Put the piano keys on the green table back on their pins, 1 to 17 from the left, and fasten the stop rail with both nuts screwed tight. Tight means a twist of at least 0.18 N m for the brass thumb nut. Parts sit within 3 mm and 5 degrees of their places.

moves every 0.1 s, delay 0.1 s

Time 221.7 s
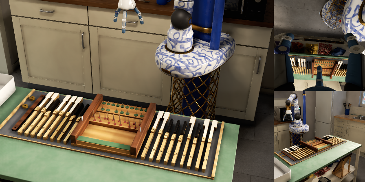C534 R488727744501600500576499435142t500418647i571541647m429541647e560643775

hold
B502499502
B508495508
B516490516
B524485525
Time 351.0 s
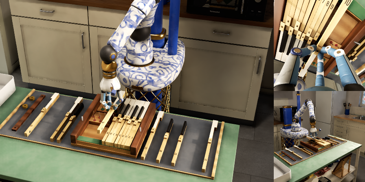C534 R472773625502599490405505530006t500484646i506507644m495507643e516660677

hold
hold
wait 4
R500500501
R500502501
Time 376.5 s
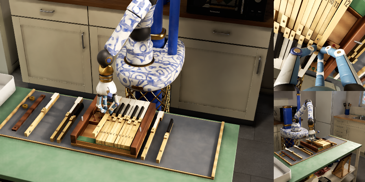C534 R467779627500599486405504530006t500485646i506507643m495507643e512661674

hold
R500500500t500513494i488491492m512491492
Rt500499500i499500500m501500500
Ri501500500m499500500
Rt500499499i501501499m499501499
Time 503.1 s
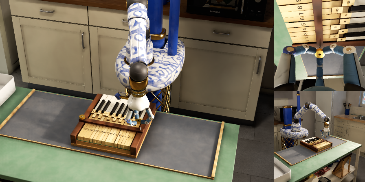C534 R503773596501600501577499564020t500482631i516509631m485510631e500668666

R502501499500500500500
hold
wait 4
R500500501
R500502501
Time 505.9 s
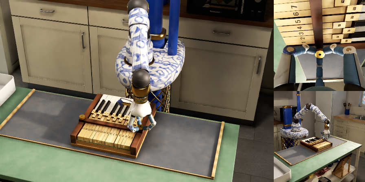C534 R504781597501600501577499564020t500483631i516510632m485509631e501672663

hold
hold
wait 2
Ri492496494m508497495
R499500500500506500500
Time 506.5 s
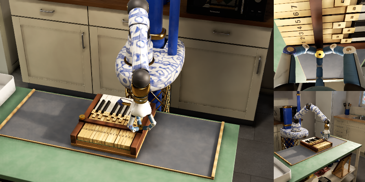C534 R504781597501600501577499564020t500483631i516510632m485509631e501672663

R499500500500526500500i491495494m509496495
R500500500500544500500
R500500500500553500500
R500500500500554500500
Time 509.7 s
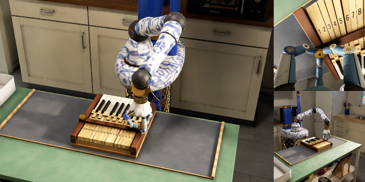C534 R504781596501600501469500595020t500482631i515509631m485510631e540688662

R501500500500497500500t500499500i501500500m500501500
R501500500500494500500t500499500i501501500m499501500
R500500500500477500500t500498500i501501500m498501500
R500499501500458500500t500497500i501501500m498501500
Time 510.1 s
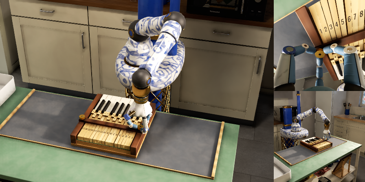C534 R504781597501600501455500589024t500481632i518510632m483511631e539687662

R500498500500448500500t500497500i502501500m497502500
R500498500500447500500i502501500
R499499500500447500500m499500500e489491500
R499499500500446500500t500499500i501501500
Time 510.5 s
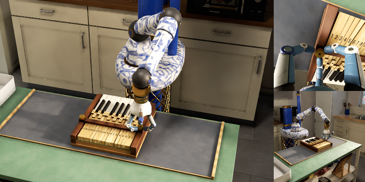C534 R504781597500600501410500543029t500478632i519511632m481512631e535683662

R499500500500446500500t500498501m499500501
R500500500500447499500i501500500
R500499500500447500500
R500499500500446500500e487493501
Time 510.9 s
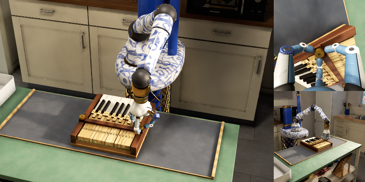C534 R504781597501600501405501468031t500476632i520512632m480512632e530679663

R500500500500446500500m499500500
R499500500500447499500
R499499500500447500500
R499499500500447500500
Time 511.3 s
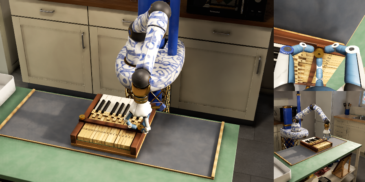C534 R504781597500600501464501407032t500476633i521512632m479512632e522675663

R500500500500447500500
R500500500501446500500e487496499
R500500500500446500500
R500500500500447500500
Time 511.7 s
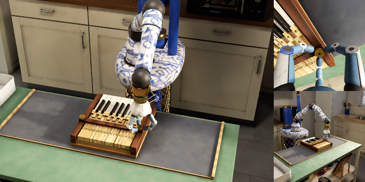C534 R504781597500600501539501408032t500476633i521512632m479512632e516673663

R499500500500447500500
R500499500501447500500
R500499500500446500500e487499500
R500500500500446499500
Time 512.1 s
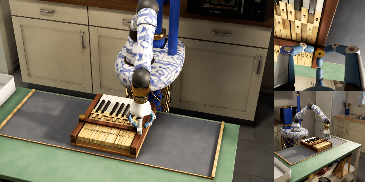C534 R504781596500600501592500462032t500476633i521512632m479512632e510672663

R500500501500447499500
R499500500500447500500
R500500500500446500500
R500500500500450500500t500503500i498499500m502499500
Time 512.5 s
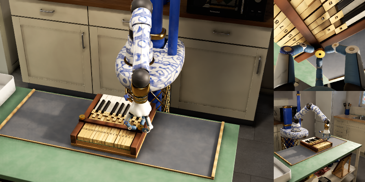C534 R504781597501600501593499537032t500476633i521512632m479512632e503672663

R500500500500467500500t500505500i493496500m507496500
R500499500500486500500t500505500i492495500m509495500
R500500500500496500500t500504500i496498500m504498500
R499500500500502500500t500503500i501501499m499501499
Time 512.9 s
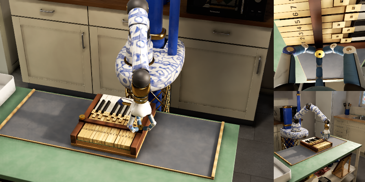C534 R504780597501600501577499564023t500481633i517509633m483509634e500672663

R499500500500522500500t500503500i501501499m499501499
R500500500500543500500t500500499i495497497m506497497e516499500
R501500500500555500500t500502497i491495495m510494495
R501500500500557500500t500505495i487493493m512493493
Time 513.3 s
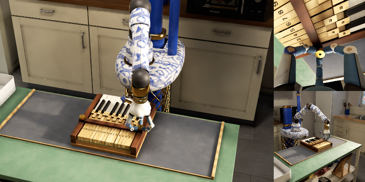C534 R504781597501600501598499519021t500482632i517508632m485509632e505672663

R500499500500557500500i488495494m510494494
R500499500500557500500
R500499500500557500500
R500499500500557500500e519503500
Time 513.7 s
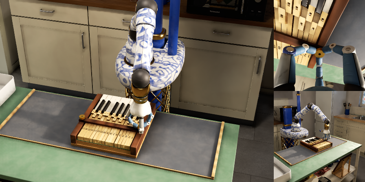C534 R504781597501600501581500441020t500482632i516507632m485508632e511672663

R500499500500557501500
R500499500500557501500
R500499500500557500500
R500499500500557500500
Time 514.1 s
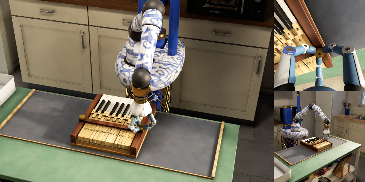C534 R504781597501600501511501401020t500482632i516507632m485508632e518674663

R500499500500557500500
R500499500500557500500
R500499500500557500500e518509499
R500499500500557500500
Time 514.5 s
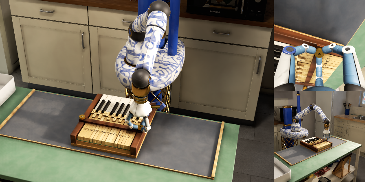C534 R504781597501600501434501424020t500481632i516507632m485508632e525676663

R500500500500557500500
R500499500500557500500i490497495
R500499500500557500500
R500499500500557500500e517511499
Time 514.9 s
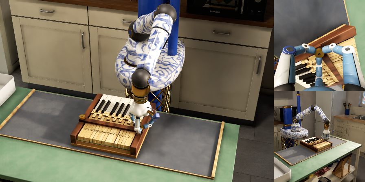C534 R504781597501600501400501497020t500482632i516507632m484508632e531680663

R501500500501557500500
R501500500501557500500
R500500500500557500500
R500500500500557501500
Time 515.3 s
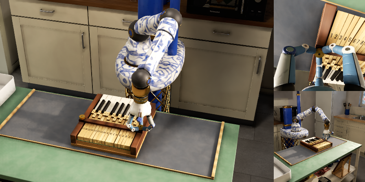C534 R504781597501600501430500571020t500482631i516507633m485508632e537684662

R500499500500557501500e514513499
R501500500500557500500
R501500500500557500500
R501500500500553500500
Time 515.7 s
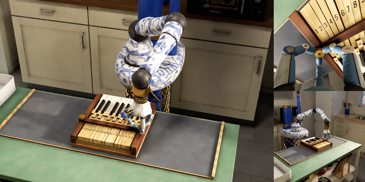C534 R504781597501600501504499600020t500482632i516507633m485508632e542689662

R501500500500534500500e508509500
R501499500500513500500
hold
hold
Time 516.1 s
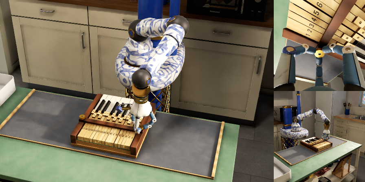C534 R504781596501600501534499594020t500482632i516507633m485508632e544692662

Rt500504498i491497496m507496495
R501500500500498500500t500502500i497499499m503498499
R501500500500497500500t500499500i501500500m499500500
R500500500500493500500i501501500m499501500
R500500501500475500500t500498499i501501499m498501499
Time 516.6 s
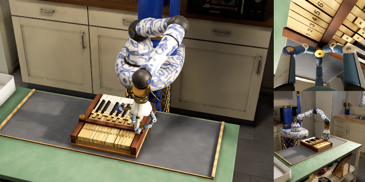C534 R504781596501600501530499595023t500480632i519508633m484508633e544691662

R499500501500456500500t500498499i501501499
R499499500500446500500t500495500i504503500m495503500
R499499500500444500500t500497501i504503500e490489501
R500499500500444500500i502503500
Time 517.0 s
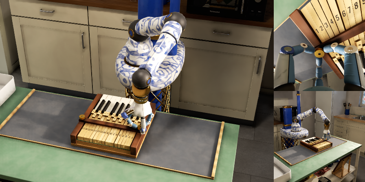C534 R504781597500600501461499592031t500476632i521511633m480511632e540687662

R500500500500444500500
R499499500500444500500i499501500
R499499500500444499500e487490501
R499499500500445499500
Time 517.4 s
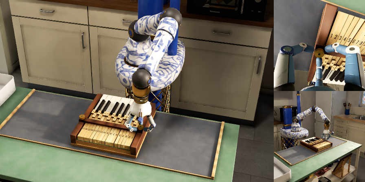C534 R504781597500600501410500545033t500476633i522512633m479512633e536683662

R500500500500445500500
R500500500500444500500
R500499500500444500500
R499499500500444499500
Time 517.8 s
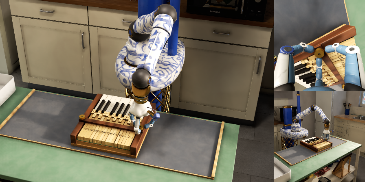C534 R504781597500600501410500457033t500476633i521512633m479512633e528678663

R500500500500445499500e486493500
R500500500500445500500
R500500500500444500500
R499500500500444500500
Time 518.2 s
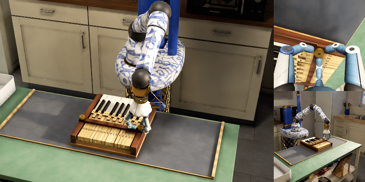C534 R504781597500600501468501405033t500476633i521512633m479512633e522675663

R499499500500444500500
R500500500500445500500
R500499500500444500500e486497499
R500500500500444500500
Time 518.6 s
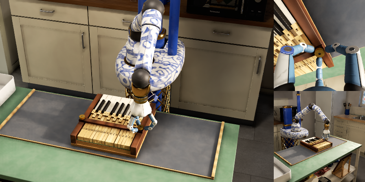C534 R504781597500600500546500411033t500476633i521512633m479512633e515673663

R500500501501445500500
R499500501501445500500
R499499500500444500500
R500499500500444499500
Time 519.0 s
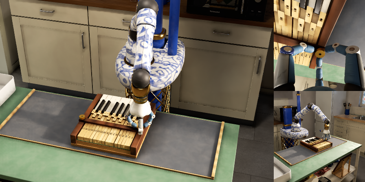C534 R504781597500600501596500472033t500476633i521512633m479512633e508672663

R500500500500445500500e486499500
R500500500500445500500
R500500500500448500500t500503500i497498500m503499500
R499500500500465500500t500508500i493495500m507496500
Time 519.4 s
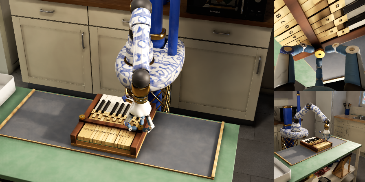C534 R504781597500600501587499549032t500477633i521512633m479512633e502671663

R500500500500485500500t500501499i498499499m502500499
R500500500500496500500t500502498i496498497m504498497
R500500500500502500500t500503497i494497495m507497495
R500500500500522500500t500506497i492495495m509495495
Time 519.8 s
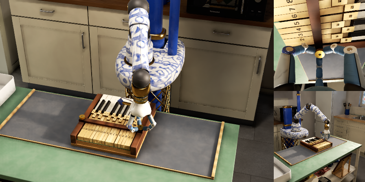C534 R504781597500600501580499559022t500481631i516509631m483510631e501672663

R500499500500543500500e514499501
R500499500500555500500t500503499i494497497m506496497
R500499500500557500500i492497496m507496496
R500499500500557500500t500503498
